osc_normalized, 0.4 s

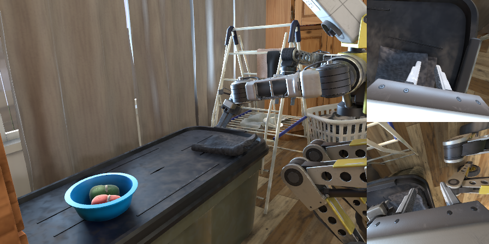R 319 -96 606, 0 20 -98, -100 0 0, 61. L 561 45 504, 38 34 -86, 7 -94 -34, 35. Camera -188 1173 917, 64 -72 -28, -76 -64 -7

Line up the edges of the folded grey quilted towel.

[0.000, 0.000, 0.000, 0.000, 0.000, 0.000, -0.11, 0.005, 0.010, -0.020, -0.044, -0.020, 0.010, 0.36]
